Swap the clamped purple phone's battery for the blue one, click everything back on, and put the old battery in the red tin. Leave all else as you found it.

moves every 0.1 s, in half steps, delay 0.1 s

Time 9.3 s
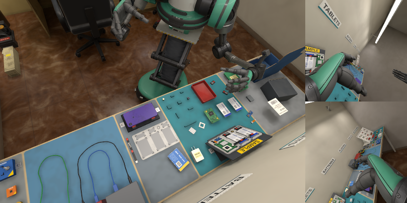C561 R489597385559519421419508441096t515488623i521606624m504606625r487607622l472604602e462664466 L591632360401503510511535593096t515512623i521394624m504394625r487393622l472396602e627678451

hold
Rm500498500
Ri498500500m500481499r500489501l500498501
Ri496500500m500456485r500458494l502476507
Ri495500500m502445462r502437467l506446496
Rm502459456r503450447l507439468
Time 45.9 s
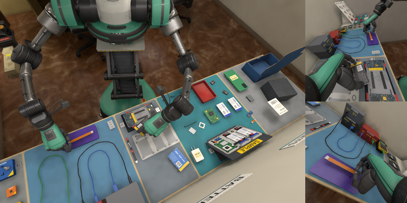C561 R420682296508600504544500410002t518534606i519557608m506545564r490543557l478542552e363645387 L505670312469592525563500578042t515491625i515414626m506455563r490458556l478458551e557652393

L519500438500460500500
L518500439499460502500
L519498438499462502500
L519498438499462502500
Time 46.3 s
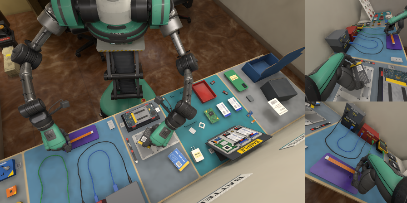C561 R420682296508600504544500410002t518534606i519557608m506545564r490543557l478542552e363645387 L509670298463591516539500592042t515491625i515414626m506455563r490458556l478458551e555650390

L519500438500460500500
L518500439500460500500
L518498439500460500500
L517500438499460502500
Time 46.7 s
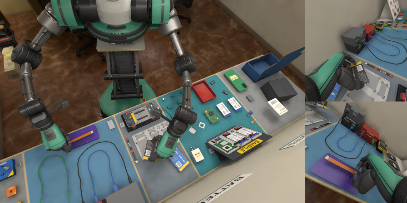C561 R420682296508600504544500410002t518534606i519557608m506545564r490543557l478542552e363645387 L512670285459591505512499599042t515491625i515414626m506455563r490458556l478458551e551647385

L517504438499462502500
L517512441500462500500
L516518442500460500500
L512532452500460500500
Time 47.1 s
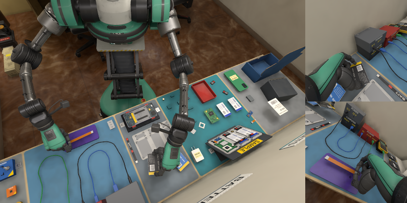C561 R420682296508600504544500410002t518534606i519557608m506545564r490543557l478542552e363645387 L516672271459591494484499599042t515491625i515414626m506455563r490458556l478458551e545643380

L509546465500462500500
L506550481500466500500
L502544494500472500500
L499532502500482500500
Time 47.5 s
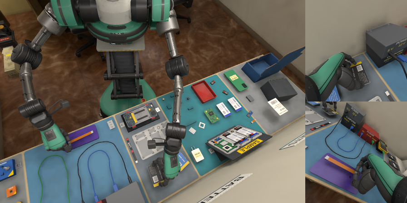C561 R420682296508600504544500410002t518534606i519557608m506545564r490543557l478542552e363645387 L518681264461591484459499591042t515491625i515414626m506455563r490458556l478458551e540645379

L499518502
L499506502
hold
hold
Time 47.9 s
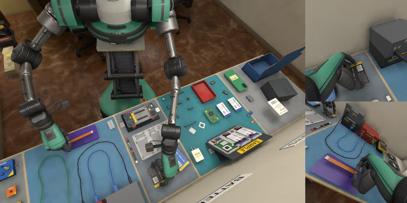C561 R420682296508600504544500410002t518534606i519557608m506545564r490543557l478542552e363645387 L518684264462591482454499589042t516491625i515414626m506455563r490458556l478458551e539646379

L500504500t501473496r499499500
L500500500t500481498i501521498m500501503r500500501l500501501
L500498500t500497500i500505500m500501506r500501506l501502505
Lt500508500i500493500m500502508l501503506
L500496503t500510500i500491500m500501508r500501504l501502506
L500490503i500489499m500500506r500500502
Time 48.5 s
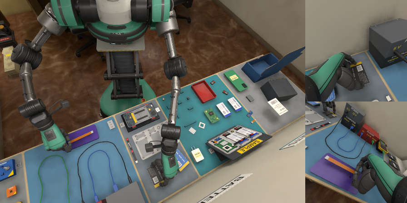C561 R420682296508600504544500410002t518534606i519557608m506545564r490543557l478542552e363645387 L518683264462591482454499589045t516495625i515412626m506457570r490459561l479461556e539646379

L502476501500498500500i500496499r500500502
L506460502500496500500t500501500l500500502
L528452519501490498500i500501500r500500502
L554456536500486497500r500500502e552508526
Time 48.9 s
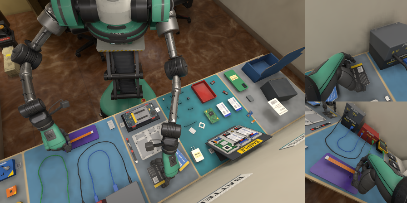C561 R420682296508600504544500410002t518534606i519557608m506545564r490543557l478542552e363645387 L519678265463591481452499588056t515501625i515405625m506457574r490459564l479461559e542645380

L574472546500484497500
L580488551501484498500r500501501
L580500551503484500500
L571506546501484498500
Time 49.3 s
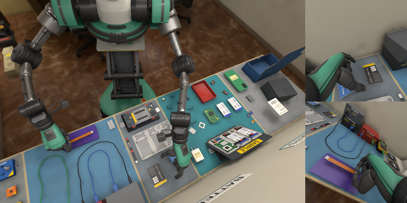C561 R420682296508600504544500410002t518534606i519557608m506545564r490543557l478542552e363644388 L534673274467592477442500581055t515501625i515405625m506457574r490460566l479461560e554649389

L548512530501490498500
L524516515501496498500
L509510505
hold
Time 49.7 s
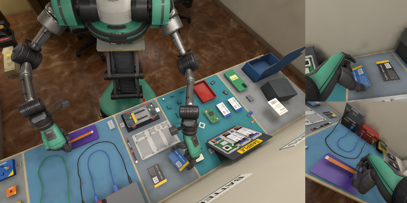C561 R420682296508600504544500410002t518534606i519557608m506545564r490543557l478542552e363645388 L543675280469592475437500578055t515501625i515405625m506457574r490460566l479461560e558651393

hold
hold
L497510500500498500500
L494522500501498498500
L494528500501498498500
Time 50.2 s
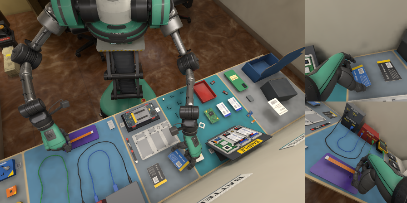C561 R420682296508600504544500410002t518534606i519557608m506545564r490543557l478542552e363644388 L543677280470592475436500577055t515501625i515405625m506457574r490460566l479461560e557652393

L496524502
L499518502
L500512500
hold
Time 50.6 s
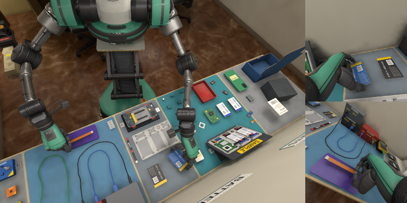C561 R420682296508600504544500410002t518534606i519557608m506545564r490543557l478542552e363644388 L543681280470592476436500577055t515501625i515405625m506457574r490460566l479461560e556653394

hold
hold
Lt500497499i500507500
Lt500491499i500513500
Lt500490499i500512500
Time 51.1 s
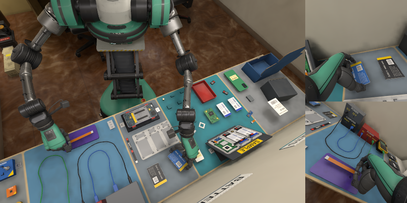C561 R420682296508600504544500410002t518534606i519557608m506545564r490543557l478542552e363644388 L543682280470592475436500577050t516499624i515411625m506457574r490460566l479461560e556653394

Lt499491501i500510501m500500499l500500499
Lt499491500i500510500m500500497r500499498l500499498
L499502502t500491500i501511499r500500497l501500497
L499504502t500490500i501512499m500500497l501500497
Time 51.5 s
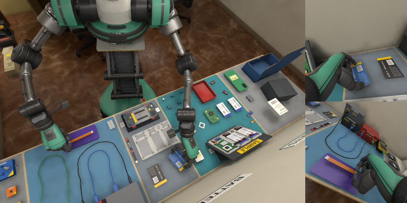C561 R420682296508600504544500410002t518534606i519557608m506545564r490543557l478542552e363644388 L543681280470592475436500577042t516493624i515415625m506457572r490459564l479461558e556653394

Lt500489500i501513499m500500497r500500497l500499498
L499506502t500487500i501515499l500499498
Lt500486500i501516499m500500498
L499502502t500485499i501517499m500500498r499499498l500500499
L499496502t500484499i501518498l500500499
L500488500t500483499i501520498m500499498
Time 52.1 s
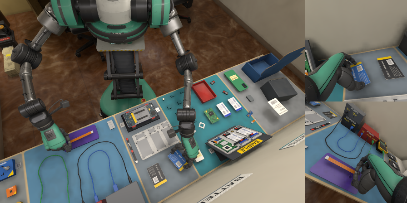C561 R420682296508600504544500410002t518534606i519557608m506545564r490543557l478542552e363645388 L543681280470592476436500577042t516493625i516415625m506457568r490459560l478460555e556653394

L500478500t500481499i501521498r500499499l500499499
L500472500
L500470500t500478498i501523497m500500499r500499499l501500499
L500474500
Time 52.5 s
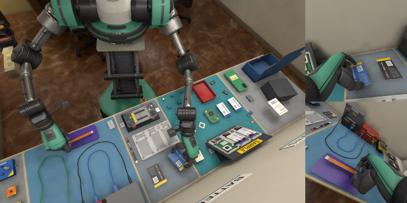C561 R420682296508600504544500410002t518534606i519557608m506545564r490543557l478542552e363644388 L543677280470592476436500577043t515494625i516416626m506456566r490458559l478459554e557652393

Lt501475497i501525496m500500499r500500498l501500499
hold
Lt501473497i502527496m500500499r500499498l500499499
Lt501472496i502528495m500500498
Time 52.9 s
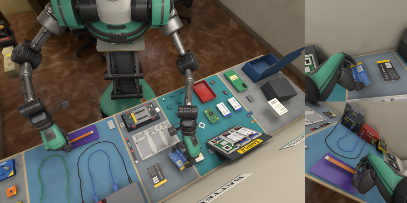C561 R420682296508600504544500410002t518534606i519557608m506545564r490543557l478542552e363644388 L543675280470592476436500577043t515494625i515416626m506456565r490458557l479459552e557651393

L497492503500502500500t502470496i503529495l500500499
L493480508500508500500
L487474515500518500500
L479480527500530500500
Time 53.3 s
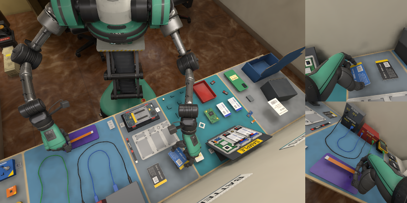C561 R420682296508600504544500410002t518534606i519557608m506545564r490543557l478542552e363644388 L541672281469592478441500581043t515494625i516416626m506456563r490457557l478459551e558651393

L472490536500536503500e529500525
L469494539500540503500
L466496539500540500500
L466496539500540500500
